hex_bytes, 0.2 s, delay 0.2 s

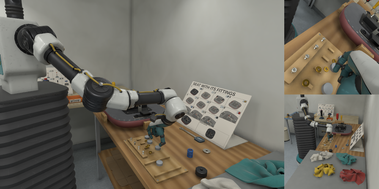R 73 438 772, 0 100 0, -56 0 83, 36, tips 16 10 117, 16 78 111, 6 44 74, -10 40 66, -21 39 60. Base. Camera 473, 0 26 97, 100 -2 0

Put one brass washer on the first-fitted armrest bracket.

80B7FD800800800800D2F8078257FF8027EC800800800800800800800800800800800800800
